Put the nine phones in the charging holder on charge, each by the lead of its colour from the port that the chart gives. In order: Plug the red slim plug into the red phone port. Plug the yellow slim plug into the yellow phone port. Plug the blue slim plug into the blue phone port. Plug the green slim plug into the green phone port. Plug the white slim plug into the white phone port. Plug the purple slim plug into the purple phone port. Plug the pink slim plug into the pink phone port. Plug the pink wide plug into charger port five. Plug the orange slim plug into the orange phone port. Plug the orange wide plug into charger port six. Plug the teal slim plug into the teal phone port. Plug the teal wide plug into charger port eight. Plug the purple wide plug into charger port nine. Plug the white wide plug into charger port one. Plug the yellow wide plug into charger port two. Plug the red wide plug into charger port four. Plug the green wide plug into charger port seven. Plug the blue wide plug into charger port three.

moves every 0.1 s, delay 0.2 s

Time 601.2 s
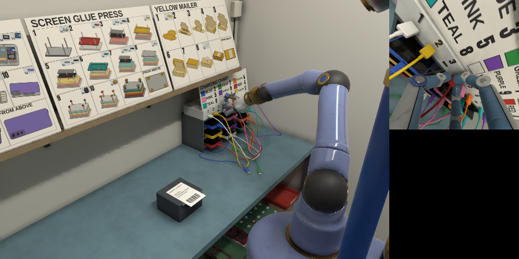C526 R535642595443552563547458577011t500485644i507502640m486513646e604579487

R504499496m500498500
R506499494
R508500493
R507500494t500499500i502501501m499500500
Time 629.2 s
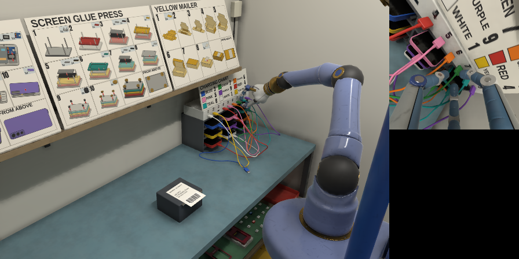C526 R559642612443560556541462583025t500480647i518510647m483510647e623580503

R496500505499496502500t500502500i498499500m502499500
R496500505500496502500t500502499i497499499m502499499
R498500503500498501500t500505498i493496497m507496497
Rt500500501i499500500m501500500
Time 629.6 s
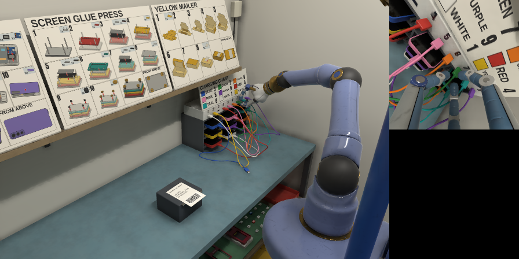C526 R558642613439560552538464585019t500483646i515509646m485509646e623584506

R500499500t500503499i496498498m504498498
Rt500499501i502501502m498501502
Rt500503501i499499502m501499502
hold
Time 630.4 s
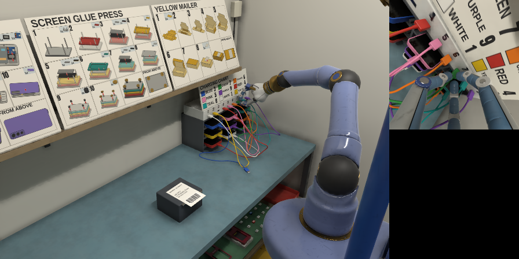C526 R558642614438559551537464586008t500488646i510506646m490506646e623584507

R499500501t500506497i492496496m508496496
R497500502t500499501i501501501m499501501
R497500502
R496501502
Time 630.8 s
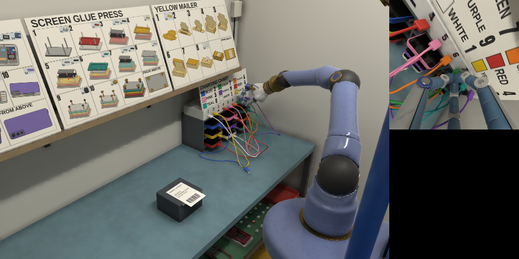C526 R557642614438559552537464586002t500490646i508504645m493503644e622584507

R495502503m497503503
R495502503m497504503
R493503503m497505504
R492503504m497506504
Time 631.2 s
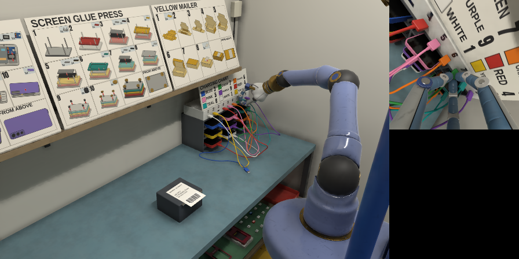C526 R557641614438559552537464586005t500489647i509506647m491502645e622584507

Rm497508504
Rm497509504
Rm497510505
hold
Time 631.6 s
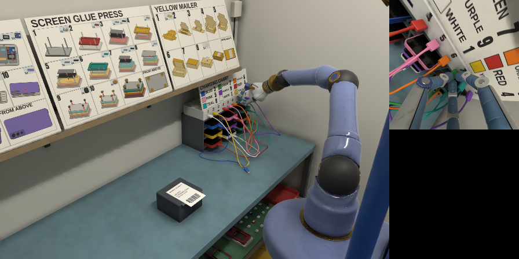C526 R557641615439560552537464586005t500489647i509506647m491502645e621585507

Rm496511505
hold
Rm493507504
Rm492506504
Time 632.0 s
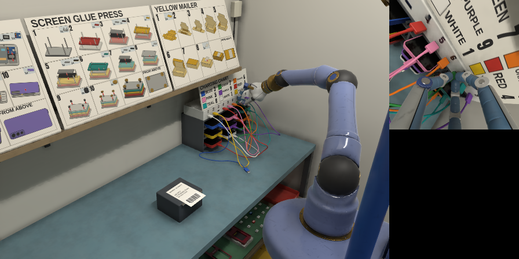C526 R555641615438559551537464586007t500489647i510506647m495510646e620585508

Rm492504504
Rm491503504
Rm490500504
Rm489499503
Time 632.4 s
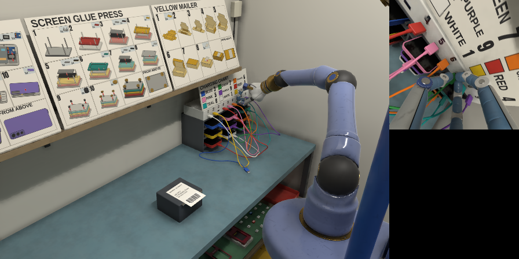C526 R555641615438559552537464586008t500489647i510506647m495513647e620585508

Rm489498503
Rm488498503
Rt500499500m488497503
R500502501m488496503
R500500500m487495503
R501498499t500495500i504502500m483498503
R502498499t500491500i508504500m479500502
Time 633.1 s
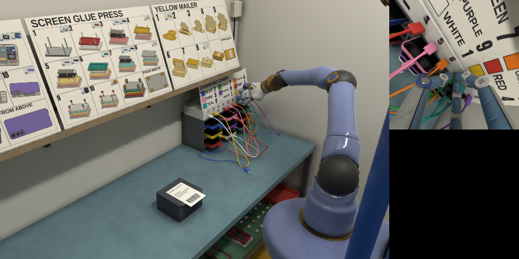C526 R555641615438559552537464586008t500488647i510506647m492510647e620585508

R503498498t500493500i507504500m479499501
R504498497m492500499
R507499495m500501499
R510501493m504502499
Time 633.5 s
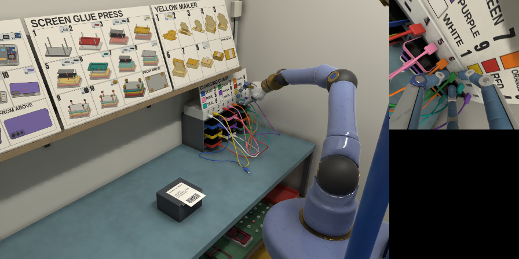C526 R556640614438559552537464586029t500480647i517509647m472508648e621584507

R511502492m507501499
R510503492m508500499
R507503494
R503502497
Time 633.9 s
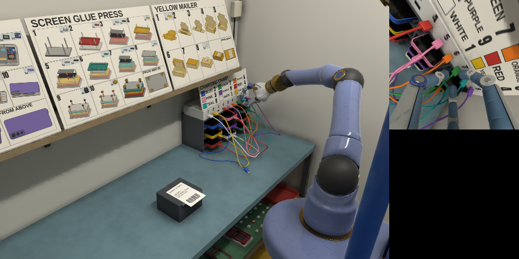C526 R560641611438559552537464586026t500480647i517510647m479510647e625582504

hold
R500500500
hold
hold
hold
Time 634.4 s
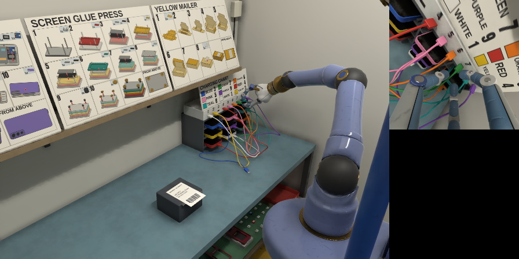C526 R561641610438559551537464586024t500480647i517510647m482510646e626582504

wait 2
R496502502501499500500t500504500i497498500m504498500
R493503505503499499500t500504498i496498498m504498498
R492504506504500499500t500502500i498499500m501500500
R494503505504501499500t500504500i496498500m504498500
R496502503t500503501i497498501m502499501
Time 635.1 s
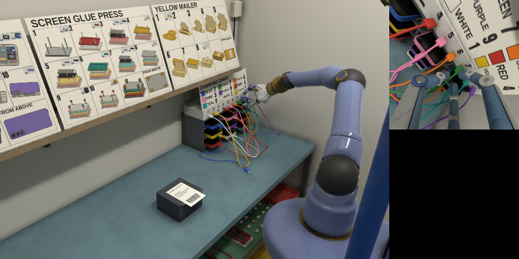C526 R559642612438559552536462585017t500483646i514508646m485508646e625583505

R498501502501500500500t500504500i496498500m503498500
R498500501t500502500i498499500m502499500
R498500502t500504498i495497497m505497497
R497500502t500502500i498499500m501500500
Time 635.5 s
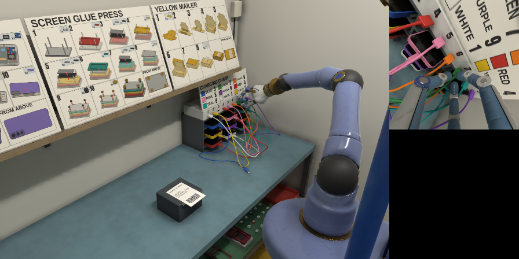C526 R558643613439557555536459584011t500487646i511507647m488507646e624584506

R498500502t500501499i498499499m502499499
R498499502t500505498i494497497m506497497
R497500502t500504498i495497497m505497498
R496500502m506497498
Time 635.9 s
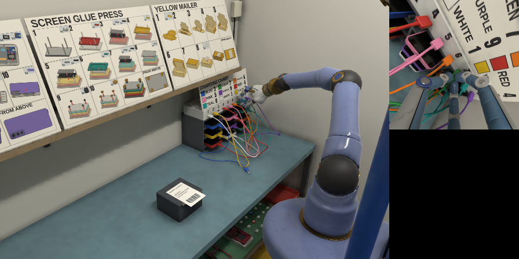C526 R557643614439557555536459584006t500489646i508505645m490505645e623584507

R495500503t500505498i496497498m507497497
Rt500506497i495497497m508496496
Rt500507497i494496496m509496495
hold
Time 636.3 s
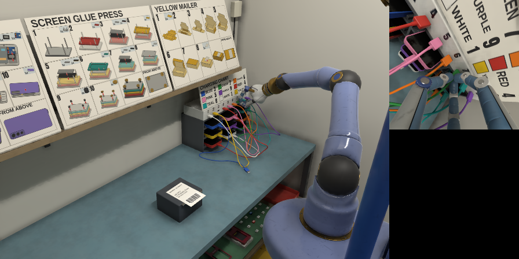C526 R557643615439557555536459584003t500489646i506504644m490505645e623585507

Rt500508496i492495495m511495494
Rt500509495i491495494m512494493
hold
hold
hold
R495501502
R494501502
hold
R493501503
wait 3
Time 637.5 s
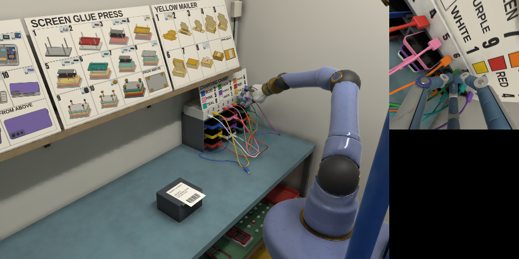C526 R556642615439558555536459584003t500490645i506503644m490504645e622584507

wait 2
R497500501t500506498i495497498m509497496
R499500500t500505498i496498498m507497496
R499500500t500502499i499500500m504499498
R499500500t500496500i505503501m499502500
Rt500492501i510505502m495504501
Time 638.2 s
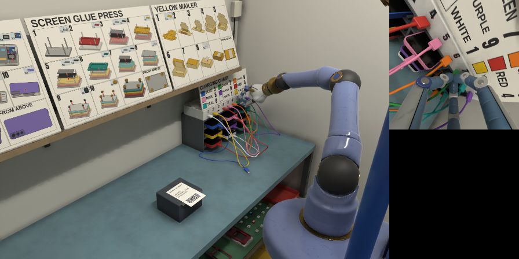C526 R557642614439557555536459584003t500490645i506504644m490505645e623584507

Rm494504501
Rt500495502i506503502m494505502
Rt500498501m497502501
Rm498501501
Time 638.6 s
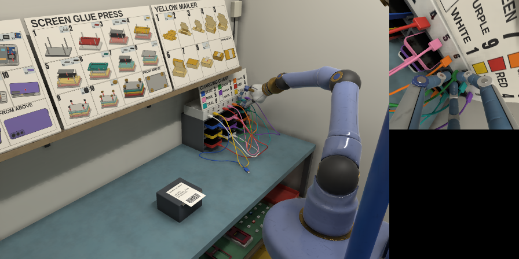C526 R556642614439557555536459584018t500483646i514508646m485508646e623584507

R501500499
R504500497t500501500
R506500495
R507500494
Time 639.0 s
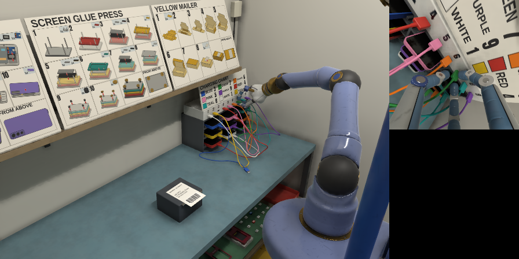C526 R557642614439557555536459584021t500481647i515509647m484509647e624584506

R506500494
R504499497m501500500
hold
hold
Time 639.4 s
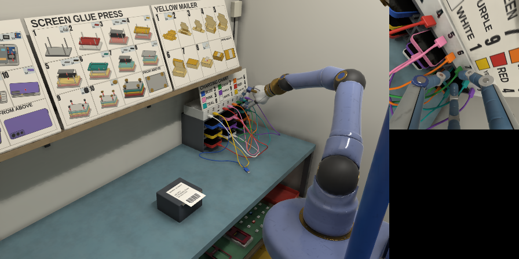C526 R560643612439557555536459584020t500482647i515509647m483509647e626583504

hold
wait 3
R501492499t500502500i499499500m501499500
R503484501
R509486509m501499500
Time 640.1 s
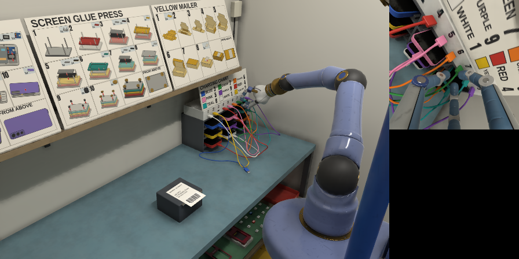C526 R560642612439557555536459584020t500482647i515509647m485509647e626582504

R515491520i499500500
R518496525501500501500
R518499525
R515505523
